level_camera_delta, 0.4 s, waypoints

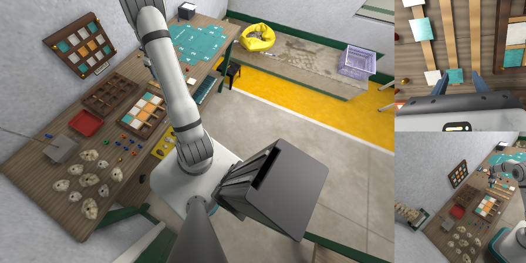R -248 602 677, 2 100 -2, -50 0 -87, 56. Base. Camera 1486, 0 91 41, 100 0 0

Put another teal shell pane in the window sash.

R500504521502500502500 B500500500
